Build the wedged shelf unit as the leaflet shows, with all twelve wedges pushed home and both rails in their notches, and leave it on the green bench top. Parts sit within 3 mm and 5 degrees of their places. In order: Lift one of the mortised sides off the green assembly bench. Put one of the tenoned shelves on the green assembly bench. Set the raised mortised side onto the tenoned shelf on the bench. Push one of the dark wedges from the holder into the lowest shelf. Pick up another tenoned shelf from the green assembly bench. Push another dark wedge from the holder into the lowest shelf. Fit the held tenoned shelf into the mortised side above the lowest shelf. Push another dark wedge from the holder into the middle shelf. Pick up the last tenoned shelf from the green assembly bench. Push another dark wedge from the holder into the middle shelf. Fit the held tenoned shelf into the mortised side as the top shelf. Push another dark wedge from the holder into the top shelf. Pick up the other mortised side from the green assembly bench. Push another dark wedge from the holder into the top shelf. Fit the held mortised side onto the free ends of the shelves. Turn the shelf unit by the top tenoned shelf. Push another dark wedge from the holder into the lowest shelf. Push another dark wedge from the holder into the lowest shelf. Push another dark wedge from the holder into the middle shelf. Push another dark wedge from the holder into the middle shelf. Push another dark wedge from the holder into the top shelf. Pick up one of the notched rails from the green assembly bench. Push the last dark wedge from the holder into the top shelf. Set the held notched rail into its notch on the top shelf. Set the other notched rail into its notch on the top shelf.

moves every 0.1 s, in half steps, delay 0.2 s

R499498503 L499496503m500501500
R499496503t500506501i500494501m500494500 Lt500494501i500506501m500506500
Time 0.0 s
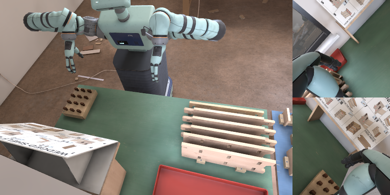C553 R398652421500600500477500403081t513490603i518589604m503590605e338623479 L493651394500600500523500597081t513510603i518411604m503410605e561642439

Rt500511501i500489501m500488500 Lt500489501i500511501m500512500
Rt500511501i500488501m500488500 Lt500488501i500512501m500512500
Rt500512500i500489500m500488500 Lt500488500i500511500m500512500
Rt500511500i500489500m500488500 Lt500489500i500511500m500512500
Rt500512500i500490500m500488500 Lt500488500i500510500m500512500
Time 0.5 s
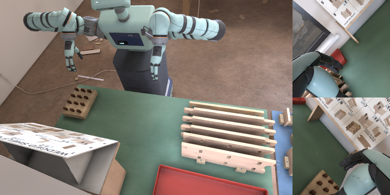C553 R398652421500600500476500403064t513501605i518577606m503578605e338623479 L493650394500600500523500597063t513499605i518423606m504423605e561642439

Rt500512500i500489500m500488500 Lt500488500i500511500m500512500
Rt500511500i500488500m500488500 Lt500489500i500512500m500512500
Rt500510500i500494500m500495500 Lt500490500i500506500m500505500
Rt500503500i500494500m500495500 Lt500497500i500506500m500505500
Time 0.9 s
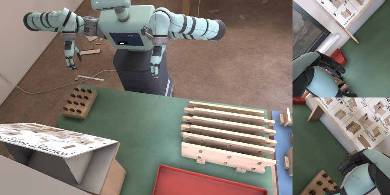C553 R398652421500600500476500403035t513515605i518563606m503563605e338623479 L493650394500600500523500597035t513485605i518437606m504438605e561642439

Rt500504500 Lt500497500
Rt500504499i500495499m500497499 Lt500493498i500508498m500504499
Rt501512496i500491497m500495498 L499496503t500498500i500501500m500501500
Rt500501500i500501500m500499500 Li500499500
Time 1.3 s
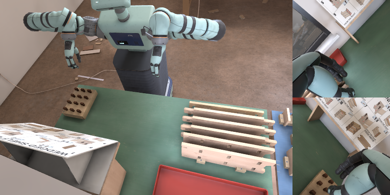C553 R398652421500600500476500403022t513521605i518556606m503556605e338623479 L493650394500600500523500597022t513478605i518444606m504444605e561642439

Rm500501501
hold
hold
hold
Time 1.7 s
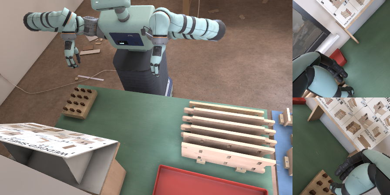C553 R398652421500600500476500403018t513525604i518555605m503555605e338623479 L493650394500600500523500597020t513477605i518445605m504445605e561642439

Rt500499500
R499496503
R500494504 L500494504
hold
L500494504
hold
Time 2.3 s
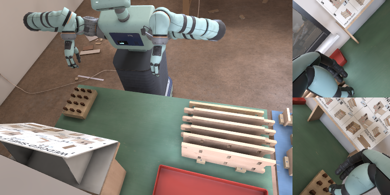C553 R398651421500600500476500403020t512523604i518556605m503555605e338622479 L493650394500600500524500597020t513477605i518445605m504445605e561642439

hold
R499496503 L499496503
R500488504e501492502 L500488504e498490501
R499472507498500501500e503476510 L501472506498500501500e500472509
R500458509e505460513 L500458509e501456515
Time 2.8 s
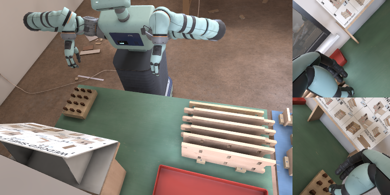C553 R398651421500600500476500403020t512523604i518556605m503555605e339622479 L493650394500600500524500597020t513477605i518445605m504445605e561641439

R502450508e507452514 L500450509e497448513
R501446506e509450513 L501446506e496448509
R499452503e508454512 L499450503e495452507
R499460498e505458511 L497460499e497456508
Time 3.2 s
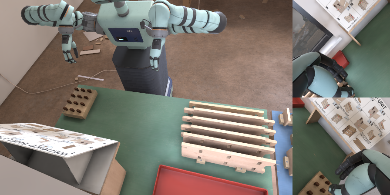C553 R398641423500600500476499403020t512523604i518556605m503555605e340611483 L494640396499600499523501597020t513477605i518445605m504445605e561629443

R499464498497500499500e505460509 L498462501e497458508
R499460503e505458511 L501458502497500499500e497456508
R498458505500500500500e505456511 L499458503e497456508
R499458503e506456508 L499458503e496456506
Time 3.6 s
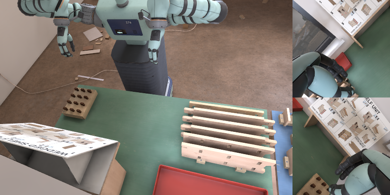C553 R398632422500600499476499403020t512523604i518556605m503555605e342601486 L494631395500600499523501597020t513477605i518445605m504445605e561619445

R500458500e508454507 L498456501500500500500e497452508
R500456500e509452509 L498456501e495452507
R497458499e507456510 L498458501e496456506
R497462499e505460506 L500460500500500500500e496458505
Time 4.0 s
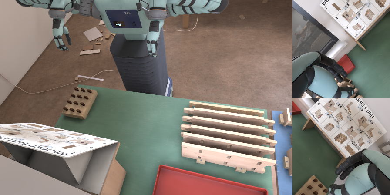C553 R398623422500600499477499403020t512523604i518556605m503555605e343590489 L493622395500600499524501597020t513477605i518445605m504445605e560608447

R498462501e507458505 L499462498e496458505
R500466500500500500500e507460505 L498468501e496458506
R500480500e504470503 L498480501500500500500e498468505
R498492501502500499500
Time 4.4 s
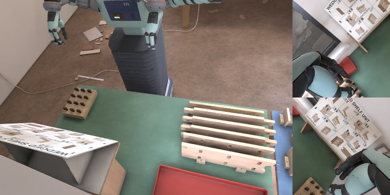C553 R398615422500600499477499403020t512523604i518556605m503555605e345581490 L493614395500600499524501597020t513477605i518445605m504445605e560599449

R498498501 L500498500
hold
L498494501500500500500
hold
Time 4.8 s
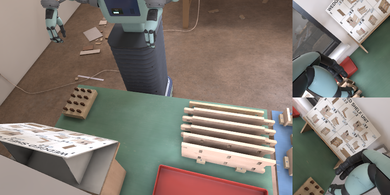C553 R398614421500600501476501403020t512523604i518556605m503555605e345580490 L493613394500600500524500597020t513477605i518445605m504445605e560597450

hold
L500498504
L498508501499504498500
L496524497501506497500e497528486
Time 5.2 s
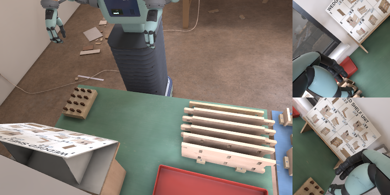C553 R398614421500600501476501403020t512523604i518556605m503555605e345579491 L493613394500600500524500597020t513477605i518445605m504445605e560597450

L495538496501508497500e496544479
L497550495501512497500e499556480
Re499502498 L501560497501512497500e504566487
L508568498502510499500e509580491
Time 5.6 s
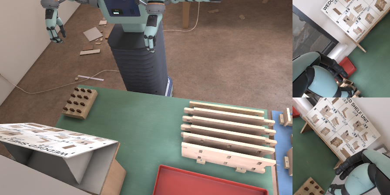C553 R398614421500600501476501403020t512523604i518556605m503555605e345579491 L493620393502600500529499596020t513477605i518445605m504445605e560606447

L518572500501508502500e511586499
L530574501499506503500e513594509
L539572502499502503500e520594521
L547570505501496502500e519590528
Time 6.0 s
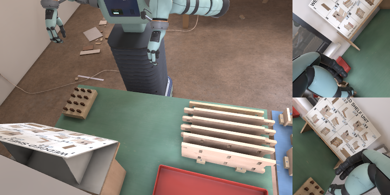C553 R398614421500600501476501403020t512523604i518556605m503555605e345579491 L495636392501600501536499593020t513477605i518445605m504445605e564624447

L556564508501494502500e519582537
L556556509500492500500e519570542
L554546513499490498500e516556541
L547534512499492498500e513540534
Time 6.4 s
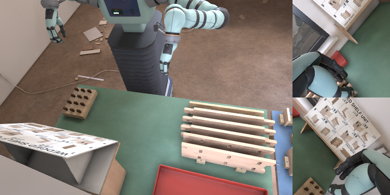C553 R398614421500600501476501403020t512523604i518556605m503555605e345579491 L507651393499600501534500594020t513477605i518445605m504445605e568642456

L534522510501494497500e510526524
L516510505501496497500
L504500503
hold
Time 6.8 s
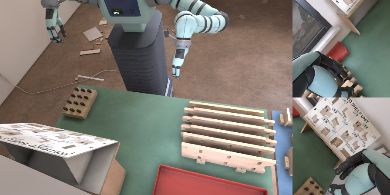C553 R398614421500600501476501403020t512523604i518556605m503555605e345580490 L516658395499600500528500596020t513477605i518445605m504445605e571649462

hold
hold
B501503501
B503509503
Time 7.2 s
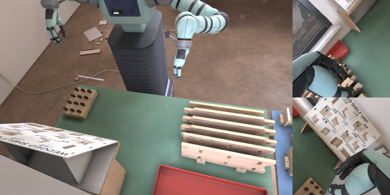C553 R398614421500600501476501403020t512523604i518556605m503555605e345580490 L516658395500600500528500596020t513477605i518445605m504445605e571648462

B505517506
B508525508
B511532511
B513540514
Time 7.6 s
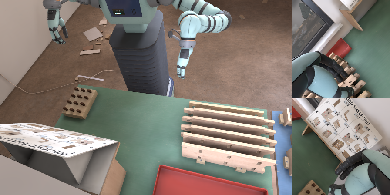C553 R404614417501600500478501402020t512523604i518556605m503555605e352580485 L523658393500600500526500596020t513477605i518445605m504445605e578648460

B514546516
B516552517
B517556519
L504498503 B518560521
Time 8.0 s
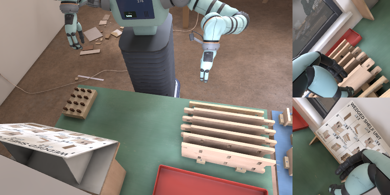C553 R428614404500600501483501402020t512523604i518556605m503555605e372580469 L548658385500600500522500598020t513477605i518445605m504445605e599648455

B519564522
B520566522
B521566523
B520566523
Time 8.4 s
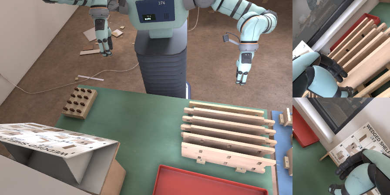C553 R462614388500600501489501401020t512523604i518556605m503555605e401580450 L583658377500600500515500599020t513477605i518445605m504445605e629648451

B520565522
B519563521
B518560520
B517556519
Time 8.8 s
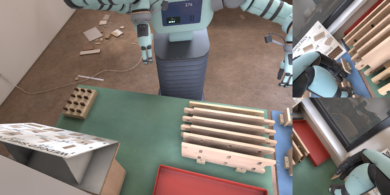C553 R499614374500600501496501400020t512523604i518556605m503555605e433580431 L620659371500600500508500600020t513477605i518445605m504445605e660648448

B516551518
B514545516
B512538513
B510531510
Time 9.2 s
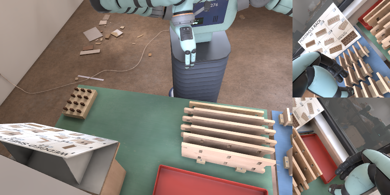C553 R528614364500600501502501400020t512523604i518556605m503555605e458580418 L649659368499600500503500600020t513477605i518445605m504445605e685648447

B507523508
B505515505
B503507503
hold
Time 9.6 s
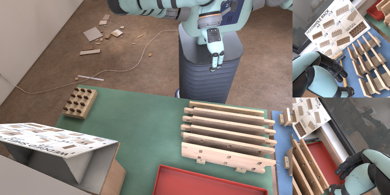C553 R542614360500600501504501400020t512523604i518556605m503555605e471580413 L663659367499600500500500600020t513477605i518445605m504445605e697648447

hold
hold
hold
hold
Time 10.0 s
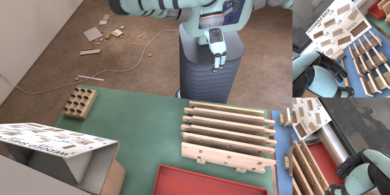C553 R541614360500600501504501400020t512523604i518556605m503555605e472580412 L662658367500600500500500600020t513477605i518445605m504445605e697648447

hold
hold
hold
hold
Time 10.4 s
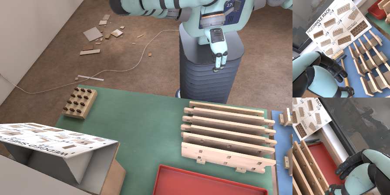C553 R542614360500600501504501400020t512523604i518556605m503555605e472580412 L663659367500600500500500600020t513477605i518445605m504445605e697648447

R499498503501500497500
R509504504504502494500
R522510504508504485500
R535516507515504472500e503514487
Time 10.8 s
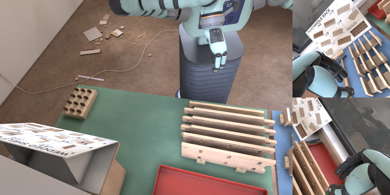C553 R543614360502600502504502400020t512523604i518556605m503555605e472580411 L663658367500600500500500600020t513477605i518445605m504445605e697648447

R547522510520508461500e503518485
R563524513528514450500e504528478
R574522518539518440500e504538473
R584514520550524430500e503546471
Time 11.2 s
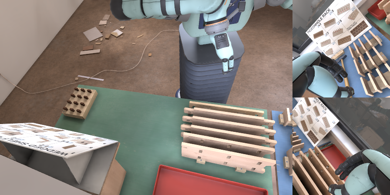C553 R555619362530594516500517402020t513523604i518556605m503556605e473584408 L663658367500600500500500600020t513477605i518445605m504445605e697648447

R588502518563532421500e507550470
R590488513577540414500e502562470
R581472501591550409500e501572470
R567458482608556407500e500580473
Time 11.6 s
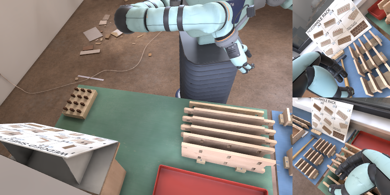C553 R576619367579548538500561421020t513523604i518556606m503556605e474595401 L663658367500600500500500600020t513477605i518445605m504445605e697648447

R544448453624560403500e502582477
R519452423639562402500e502588481
R490468393650562401500e505592484
R462492369656562401500
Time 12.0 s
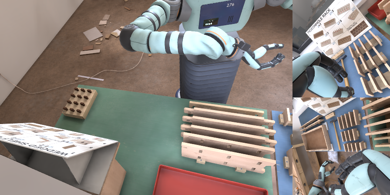C553 R588606356593463498537593492020t513523604i518556606m503556605e475611396 L663658367500600500500500600020t513477605i518445605m504445605e697648447

R443520356658562400500
R434550356653562400500
R432576366647562401500
R437594389637564403500e539532485
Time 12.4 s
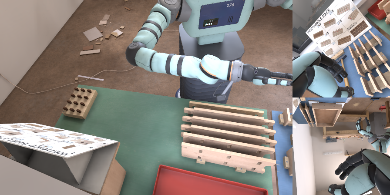C553 R576610322538470412593516534020t513523604i518556606m503556605e478626394 L663658367500600500500500600020t513477605i518445605m504445605e697648447

R444604416625568410500e542516485
R452606446612572416500e546504484
R461604473600574427500e548496484
R469596496589574437500e548494484
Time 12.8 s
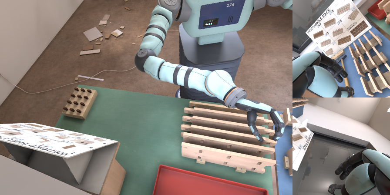C553 R563635302497552414578447466020t513523604i518556606m503556605e487630391 L663658367500600500500500600020t513477605i518445605m504445605e697648447

R473584514577572448500e546494488
R478574527567570459500e544492489
R481560534556564469500e542488490
R485550537546558476500e538492492
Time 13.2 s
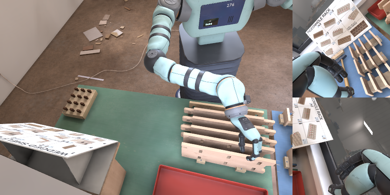C553 R557657304494592462523465409020t513523604i518556606m503556605e495629388 L663658367500600500500500600020t513477605i518445605m504445605e697648447

R490534537537550484500e535492493
R490526534529540490500e529494494
R494516528522532495500e526496498
R494508519516522496500e520498499
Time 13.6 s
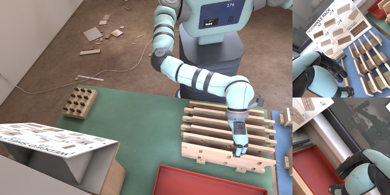C553 R555667313499600492483492402020t513523604i518556606m503556605e501628387 L663658367500600500500500600020t513477605i518445605m504445605e697648447

R496502513510512497500e513496498
hold
R497498504
hold
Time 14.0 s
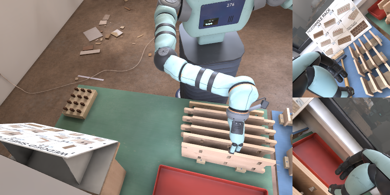C553 R555668315500600500472500404020t513523604i518556606m503556605e503627387 L663659367500600500500500600020t513477605i518445605m504445605e697648447

hold
R496522497
R495548494499500503500
R495554494
R496552497
R496550500
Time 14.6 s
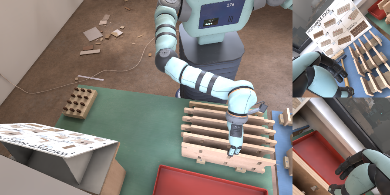C553 R554675314499600500472500404020t513523604i518556606m503556605e505632387 L663658367500600500500500600020t513477605i518445605m504445605e697648447

R496548502
R497554504
R497560504
R499562503
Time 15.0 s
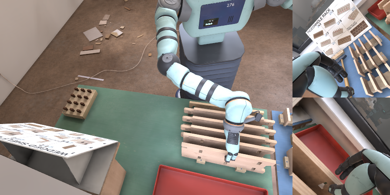C553 R554687314499600500473500404020t513523604i518556606m503556605e506638388 L663658367500600500500500600020t513477605i518445605m504445605e697648447

R499560503t500503500i500496500m500497500
R497546504t500505500i500494500m500495500
R497528504t500505500i500494500m500494500
R497512504t500501500i500494500m500494500
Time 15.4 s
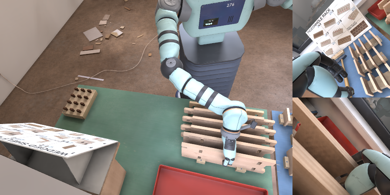C553 R554701314499600500473500404017t513524604i518554606m503554606e509644390 L663659367500600500500500600020t513477605i518445605m504445605e697648447

Rt500500499i500494500m500494500
Ri500494500m500494500
R498510501t500503499i500497499m500499499
Rt501512497i499493497m500497498
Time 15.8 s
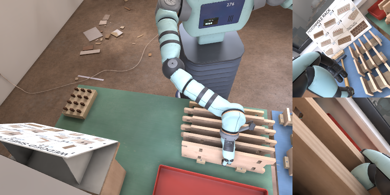C553 R554703314499600500473500404010t513525604i518548606m503548606e510645390 L663658368500600500500500600020t513477605i518445605m504445605e697648447

Rt502521493i499489494m500495496
Rt503526490i499485493m500493496
hold
R497506504
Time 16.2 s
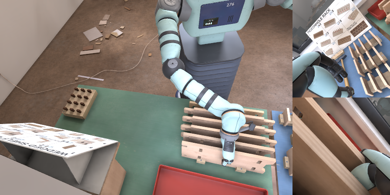C553 R554703314499600500473500404007t513526604i518546605m503546605e510645390 L663658368500600500500500600020t513477605i518445605m504445605e697648447

R497490504
R499472503m501493497e491482496
R499450503
R497434504
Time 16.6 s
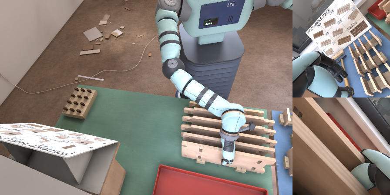C553 R554702314499600501472500404007t513527604i521545605m503546605e509643390 L663659367500600501500499600020t513477605i518445605m504445605e697648447

R498418505
R497404504
R498398501
R499396503i495485492
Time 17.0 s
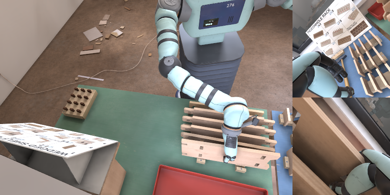C553 R554688314499600500473499404006t513526604i522545605m503546605e505636388 L663658367500600500500500600020t513477605i518445605m504445605e697648447

R501398511e495448496
R503404523e492448497
R512424550i499486493
R520448575
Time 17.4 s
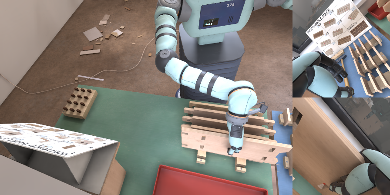C553 R555667315499600500473499404006t512526604i517545605m503546605e503625387 L663659367500600500500500600020t513477605i518445605m504445605e697648447

R522464588
R524474591
R524478591
R521480581
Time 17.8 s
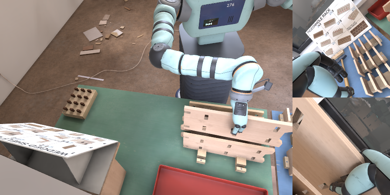C553 R559657331500600499473499404006t512527604i517545605m503546605e498621388 L663658367500600500500500600020t513477605i518445605m504445605e697648447

R515484560
R508490538
R504492521
R501494511
